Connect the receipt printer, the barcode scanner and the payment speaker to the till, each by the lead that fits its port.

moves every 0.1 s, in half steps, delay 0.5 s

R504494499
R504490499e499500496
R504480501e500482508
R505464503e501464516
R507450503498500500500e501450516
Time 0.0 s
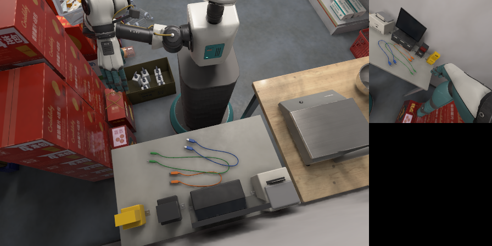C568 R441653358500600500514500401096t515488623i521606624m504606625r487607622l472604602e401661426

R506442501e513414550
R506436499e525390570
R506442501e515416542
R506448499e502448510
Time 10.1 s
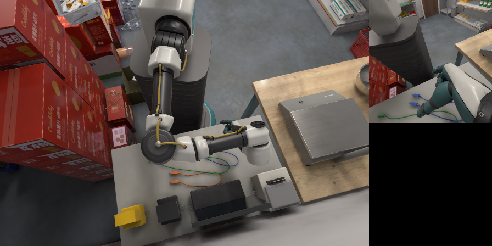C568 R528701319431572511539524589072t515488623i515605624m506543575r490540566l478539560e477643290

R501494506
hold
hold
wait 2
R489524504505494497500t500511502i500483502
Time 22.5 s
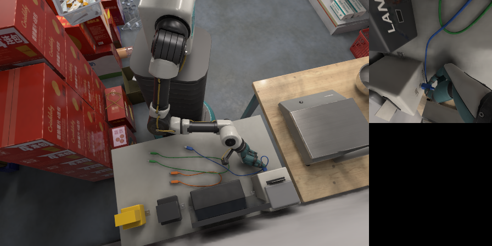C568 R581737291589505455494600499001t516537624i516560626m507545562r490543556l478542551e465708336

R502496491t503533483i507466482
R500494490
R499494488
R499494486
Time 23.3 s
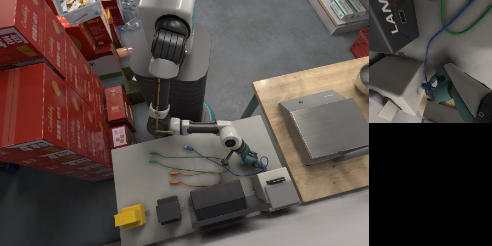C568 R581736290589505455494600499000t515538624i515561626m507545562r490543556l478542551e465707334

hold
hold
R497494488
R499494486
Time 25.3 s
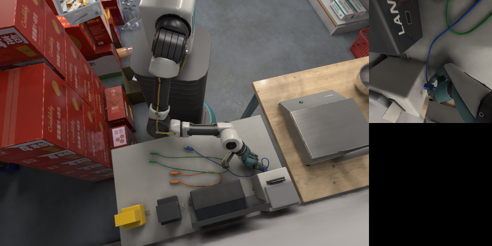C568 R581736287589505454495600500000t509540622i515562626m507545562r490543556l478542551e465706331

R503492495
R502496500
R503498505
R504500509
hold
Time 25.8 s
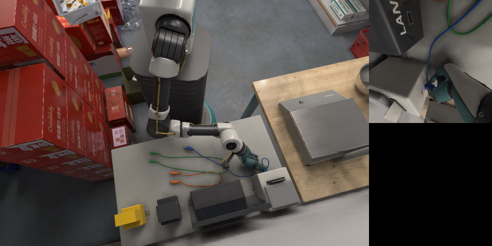C568 R581736287589505454494600501000t508541622i515563626m507545562r490543556l478542551e465705331

R503498505
hold
hold
Rt508530485
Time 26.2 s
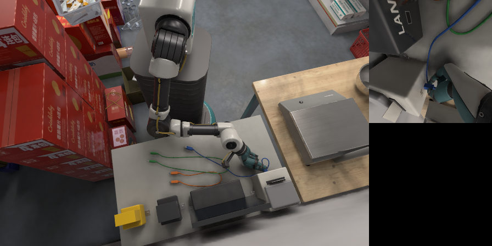C568 R581736288589505454494600500000t510540623i515562626m507545562r490543556l478542551e466707333

Rt506521491i504472488m500500502r500499502l501500501
Rt505503498i501489496m500499505r500498506l500499503
Rt504491501i499502499m500499509l501498506
Rt503489501i498504499m500501508
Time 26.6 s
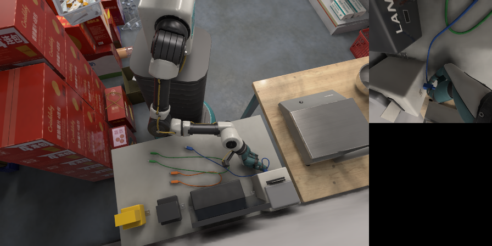C568 R581736288589505454494600499000t511540623i516562626m507545562r490543556l478542551e466707334

Rt502490501i498505500m500500506r500500502
Rt501495501r500500502l500500502
Rt500499500i499500500r500500502
R498498502t500499500i500502500r500500502l500500502
R486498509r500500502
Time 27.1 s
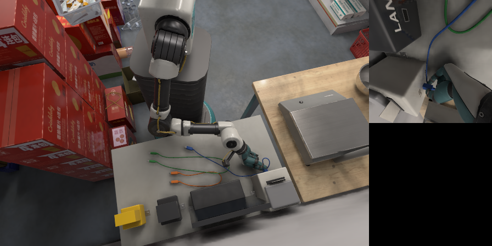C568 R582736288589505454494600499004t514534623i516563625m507543570r490541561l478540556e467708334

R471494518
R459468527
R454438534
R453428537505510497500
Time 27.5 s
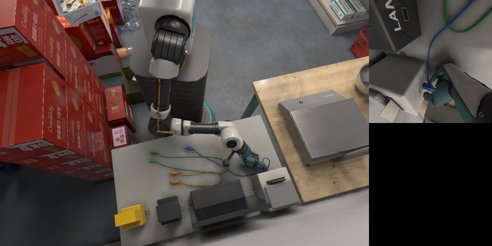C568 R582736289589504454494600499013t515527624i515566625m507543574r490541564l478540558e466708334

R454438532511522494500
R464462522512528491500
R474484514514532489500
R481500506516534488500
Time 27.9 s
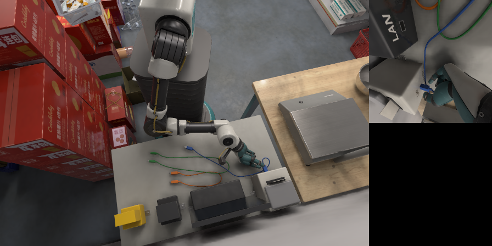C568 R575732292589505454494600499015t515526624i515568625m507544574r490541565l478540559e457703331

R482506504516534488500
R486510501514534491500
R488512501514534491500
R490512500514534489500
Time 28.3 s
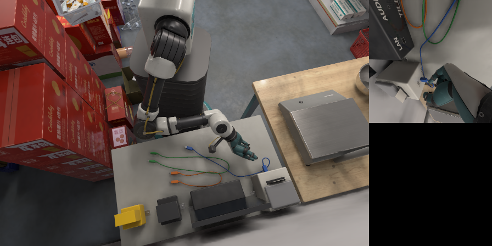C568 R566722297581505442499600507015t515526624i515568625m507544574r490541565l478540559e452701331

R488514501514534489500
R490514500512534491500
R492512502510530492500
R496506501507518494500
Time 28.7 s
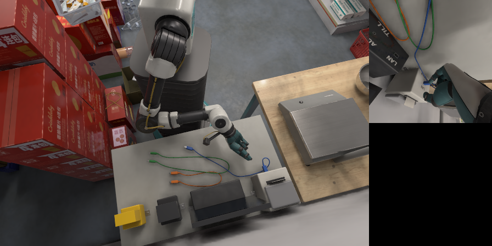C568 R562724297567506426508598516015t515526624i515568625m507544574r490541565l478540559e454706338

R498502502
hold
hold
B500500499
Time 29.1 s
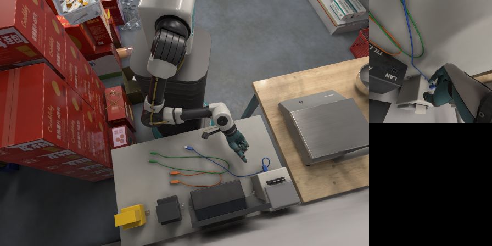C568 R558727296545511412522595522015t515526624i515568625m507544574r490541565l478540559e460712348

B502504492
B504510478
B508518462
B511524448
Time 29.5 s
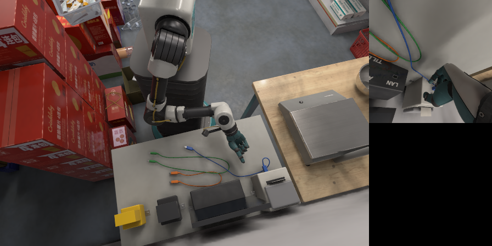C568 R557728296541512410525594523015t515526624i515568625m507544574r490541565l478540559e460712349

B514529437
B515532430
B516533427
B515533428
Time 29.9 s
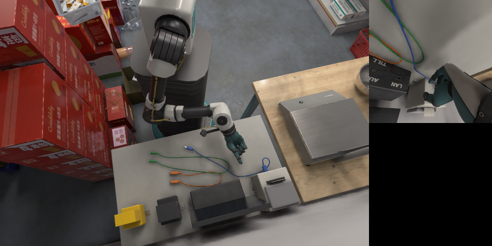C568 R552728295536512407526594522015t515526624i515568625m507544574r490541565l478540559e458712354

B514530433
B512526442
B510521454
B506514469
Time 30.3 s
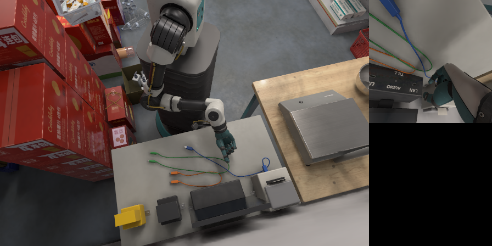C568 R538728297520512403529594517015t515526624i515568625m507544574r490541565l478540559e456712367

B503506486
hold
hold
hold
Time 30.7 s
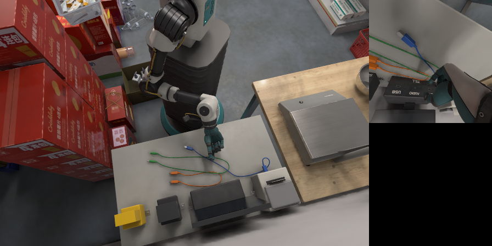C568 R521728300500512401532594511015t515526624i515568625m507544574r490541565l478540559e454712388

hold
hold
hold
hold
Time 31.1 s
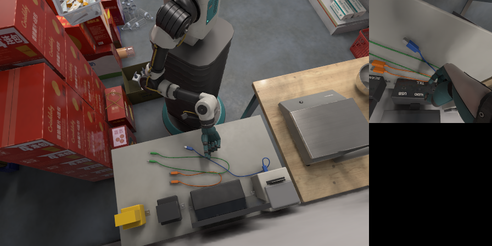C568 R519728300497512401533594510015t515526624i515568625m507544574r490541565l478540559e454712390

hold
hold
hold
R500496502500512492500
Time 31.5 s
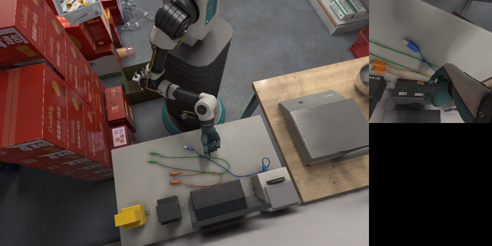C568 R519728301497512401532594510015t515526624i515568625m507544574r490541565l478540559e455712391

R498494500501524484500
R498492498500532480500
R496492499500532480500
R496494501500532480500
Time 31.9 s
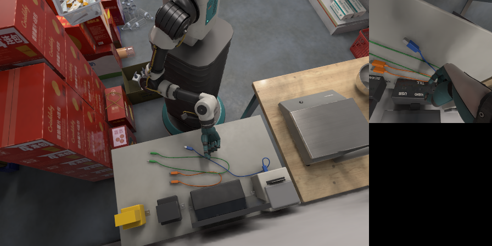C568 R519728301497512401532594510015t515526624i515568625m507544574r490541565l478540559e454712390

R496494501498532480500
R496492499498532480500
R496492499498532480500
R496492499498532480500
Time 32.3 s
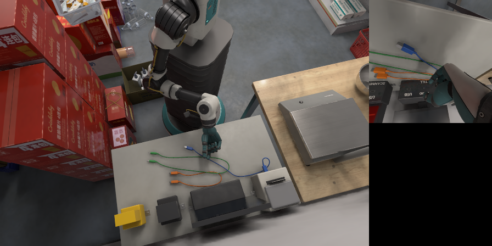C568 R517727300479514403546589503015t515526624i515568625m507544574r490541565l478540559e459714391

R496494501497532478500
R496494501495534478500
R496492501496534480500
R498492500496532480500
